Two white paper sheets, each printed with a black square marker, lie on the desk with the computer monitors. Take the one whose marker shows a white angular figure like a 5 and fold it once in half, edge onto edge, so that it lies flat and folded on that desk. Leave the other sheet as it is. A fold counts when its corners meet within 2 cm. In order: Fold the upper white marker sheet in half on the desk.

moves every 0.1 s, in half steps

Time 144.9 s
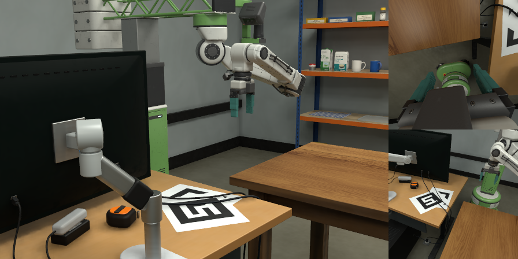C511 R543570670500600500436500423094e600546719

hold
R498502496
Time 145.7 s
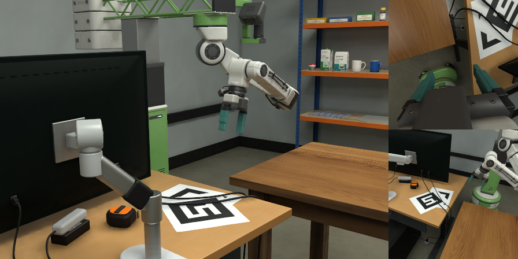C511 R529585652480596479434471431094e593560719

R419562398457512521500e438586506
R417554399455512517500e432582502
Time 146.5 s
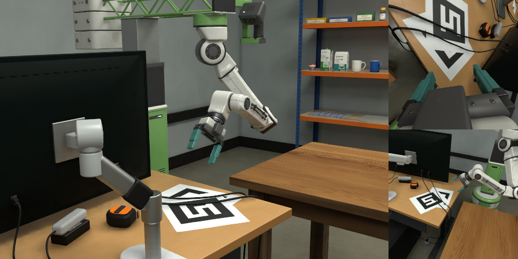C511 R502598624463573443432437462094e571584719

hold
R500500500
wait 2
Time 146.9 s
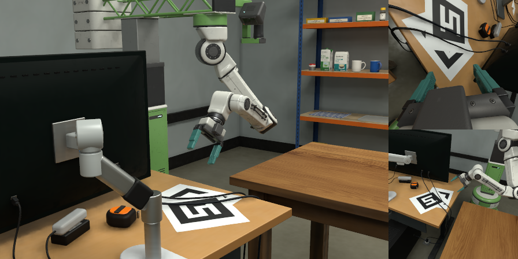C511 R502598624463573443433437462094e571585720

Re470522509
Re441540518
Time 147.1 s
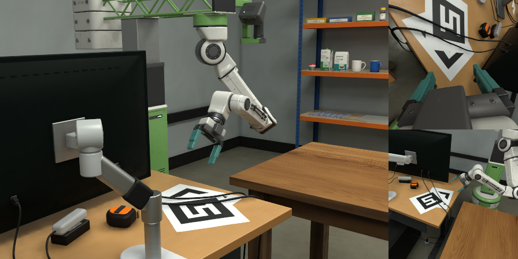C511 R502598624463573443433437462094e568586721

Re427544520
Re427540516
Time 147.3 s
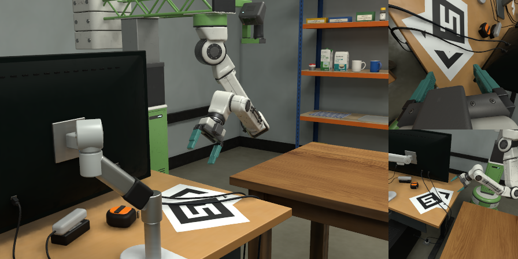C511 R502598624463573443433436462094e561591723

Re430536512
Re432530510
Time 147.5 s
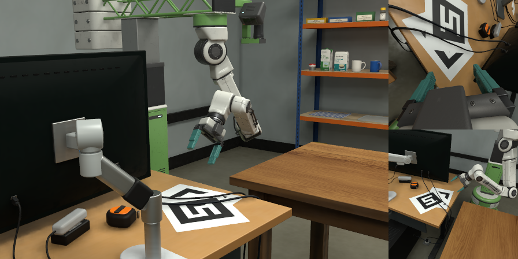C511 R502598624463573443433436462094e553595725

Re434526508
Re438522504
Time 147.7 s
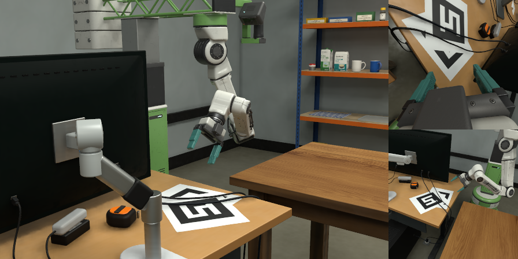C511 R502598624463573443433436462094e546598726

Re442518502
Re448514500
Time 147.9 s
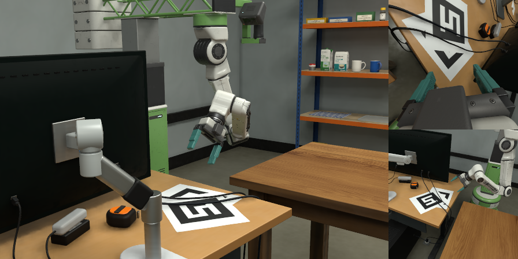C511 R502598624463573443433437462094e540600726

Re454512501
Re458510499
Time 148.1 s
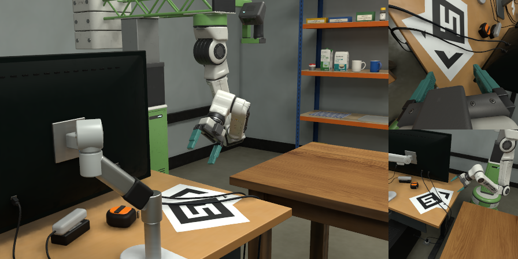C511 R502598624463573443433436462094e535601726

Re462508499
Re466506499
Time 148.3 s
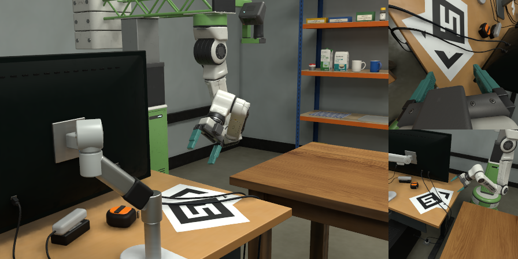C511 R502598624463573443433437462094e531602726

Re470506499
Re472504497
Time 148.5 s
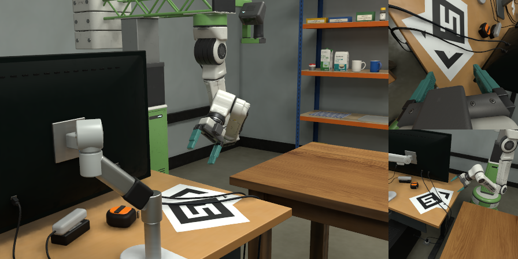C511 R502598624463573443433437462094e528602726

Re474504497
Re476504497
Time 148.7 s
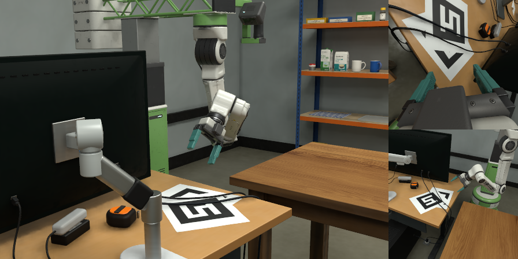C511 R502598624463573443433437462094e525603726

hold
Re488502500
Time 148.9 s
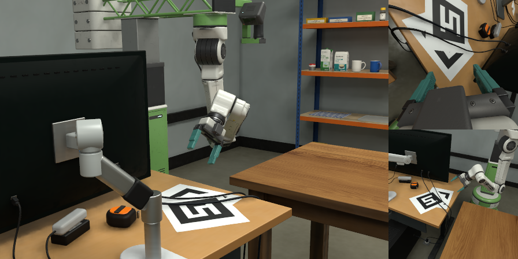C511 R502598624463573443433437462094e523603726

hold
hold
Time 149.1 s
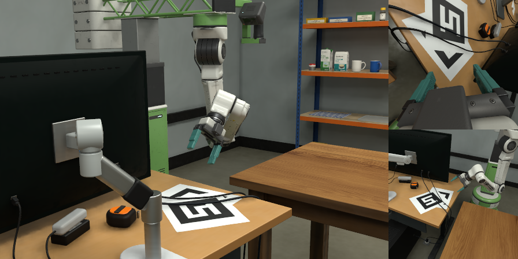C511 R502598624463573443433437462094e522603726

hold
R498500500
R494496496498502500500
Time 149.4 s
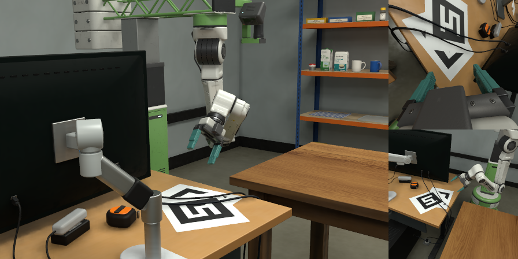C511 R502598624463573443433437462094e522603726

R488492488496504500500
R481488479494508500500
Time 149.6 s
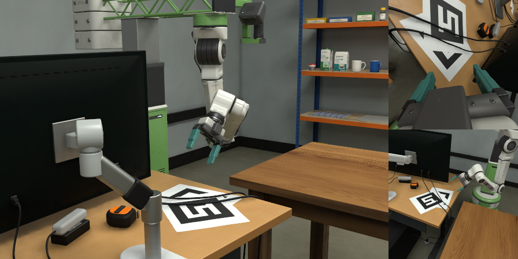C511 R501598623462573442432436464094e522603725

R475482469490510498500
R469476461488514498500
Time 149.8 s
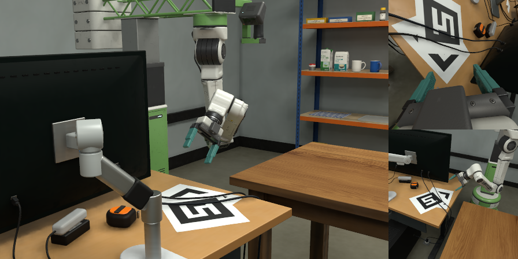C511 R498596620461571441430435469094e521603721

R461470455486516498500
R458462449482518495500
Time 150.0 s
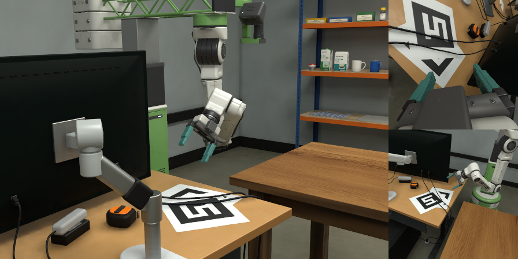C511 R494593615458568440428435476094e519604716

R456454443478522491500
R456446437476524487500e482492425
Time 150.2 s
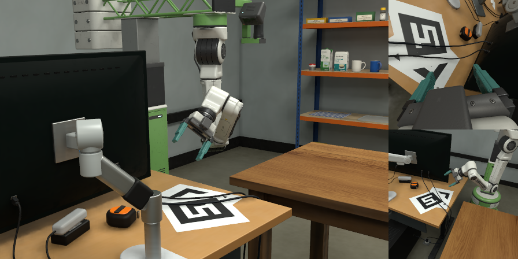C511 R490588609455565439425435487094e516603709

R458440433474524485500e492488418
R462430425469526479500e505482408
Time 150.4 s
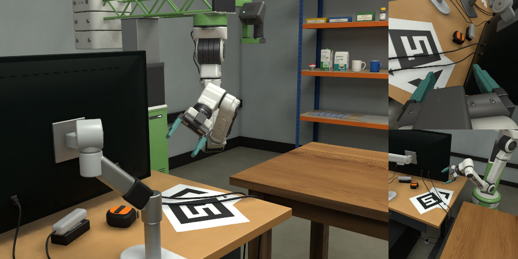C511 R485582602452562437421438499094e515602701

R462428427469528475500e511476406
R468430433469528471500e517470410
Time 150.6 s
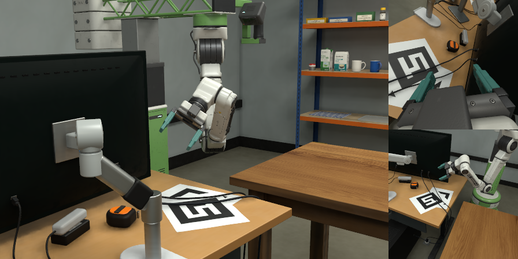C511 R481574594451558435417447515094e516600691

R476432433469528465500e527464411
R484438435469528459500e539458413
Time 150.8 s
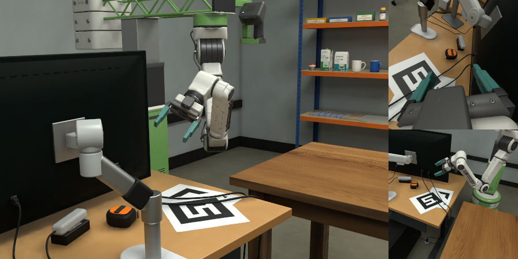C511 R478567587452557433413460529094e518596681

R494444438469526455500e546454419
R504452442471524451500e554450426
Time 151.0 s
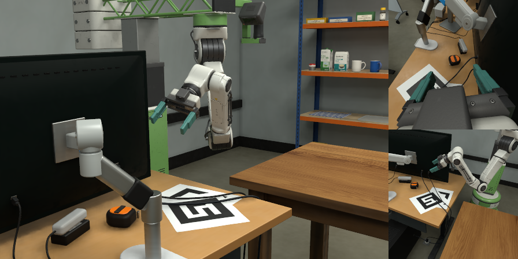C511 R477561580454557431411479541094e523591672

R514464444476522447500e562444434
R526476449478520443500e570440442
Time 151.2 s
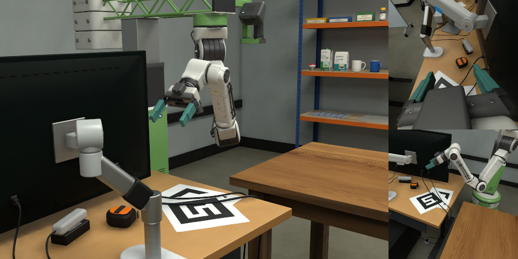C511 R478557574460558429413501550094e530585664

R537488451482518441500e573440452
R549498455486516442500e573438460
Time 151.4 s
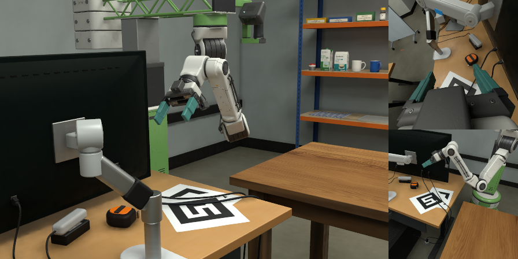C511 R482556569468561427420523555094e537578659

R561508460492514442500e573438470
R571516464496512442500e573440478
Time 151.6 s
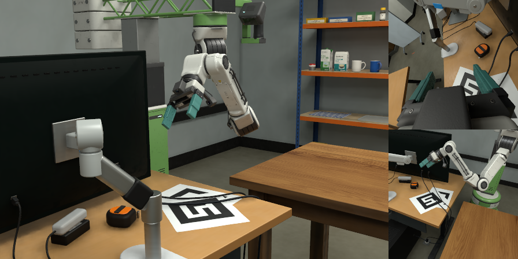C511 R488557564478564426430542558094e545572655

R579520468498510444500e570442486
R583522474500508448500e566444494
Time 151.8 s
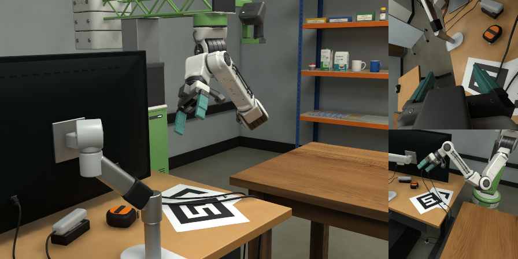C511 R497559560489566426443557559094e553565653

R585522480503506454500e560448500
R582522484505504458500e552454504
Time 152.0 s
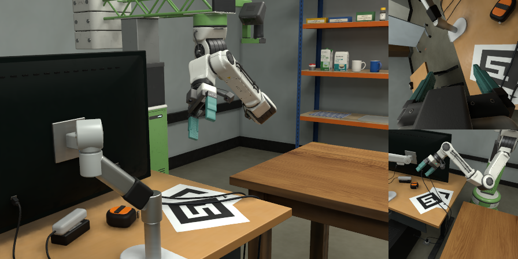C511 R506561558499568426455565561094e559560653

R578522490505502462500e544460505
R568518494505500468500e538466505
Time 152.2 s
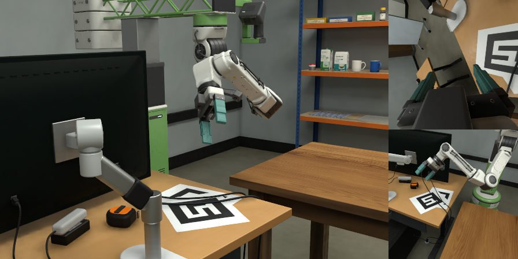C511 R514564556508568428466570562094e564555654

R558514496505500476500e530474505
R542508497504500484500e520480505
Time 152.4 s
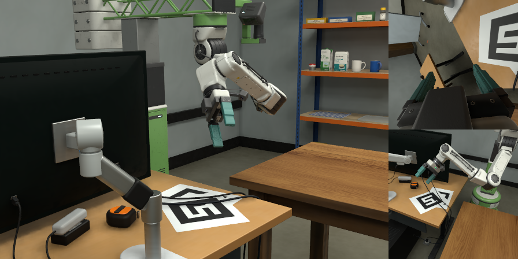C511 R521566556515568429472572563094e568552654

R526504499502500490500e512486502
R510502500
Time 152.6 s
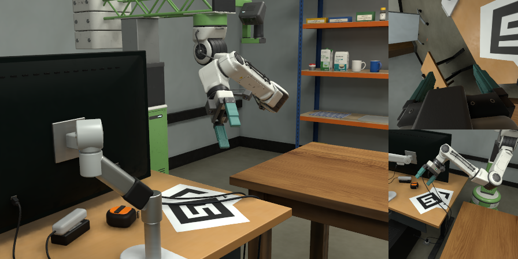C511 R524566556518568429476573564094e569551655

R504500502500500498500
R500498502
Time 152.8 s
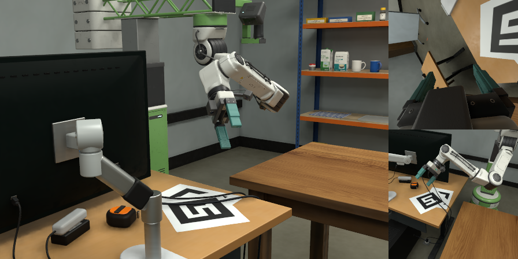C511 R524566556518568429476573564094e569551655

hold
hold
R500504500
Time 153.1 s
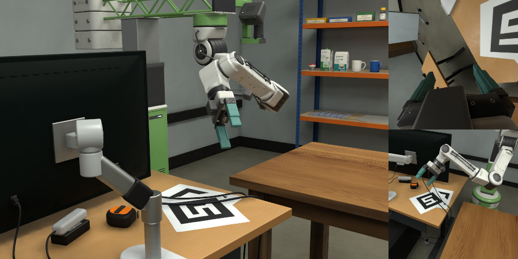C511 R524566556518568429476573564094e569551655

R500514500e498514500
R500526500e498528498
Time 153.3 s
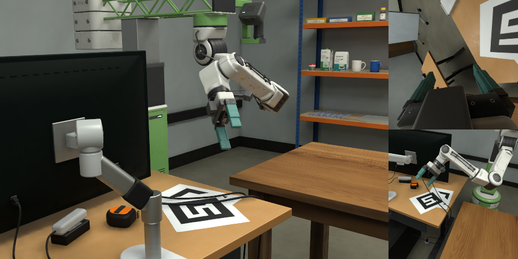C511 R524568556518568429476573564094e569552655

R498538500e500540498
R498546500e500546500
